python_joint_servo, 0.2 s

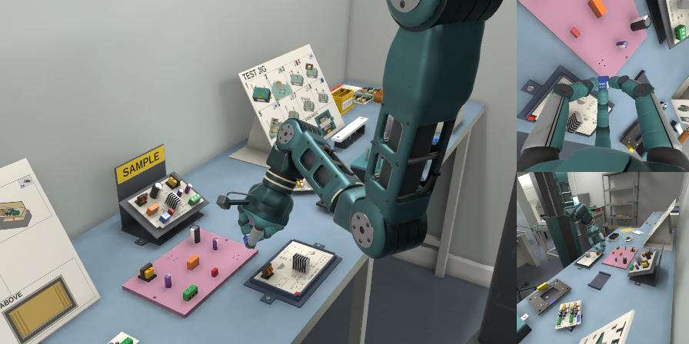R joints 19 2 103 30 -107 42, 447 -60 81, 47 -8 -88, 42 -85 31, 13, tips 0 -16 154, 16 9 155, -8 5 152. Torso joints 779. Base. Camera -229 600 692, 63 -63 -44, -71 -71 0
arm.servo_j([0.335, 0.026, 1.802, 0.532, -1.873, 0.730])
arm.gripper.move(0.013)
arm.move_thumb(0.000, -0.016, 0.154)
arm.move_index(0.016, 0.009, 0.155)
arm.move_middle(-0.008, 0.005, 0.152)
torso.move(0.779)
base.move(0.000, 0.000, 0.000)

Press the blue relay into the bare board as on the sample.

arm.servo_j([0.267, -0.041, 1.895, 0.245, -1.959, 0.295])
arm.gripper.move(0.000)
arm.move_thumb(0.000, -0.005, 0.149)
arm.move_index(0.003, 0.002, 0.149)
arm.move_middle(-0.006, 0.004, 0.153)
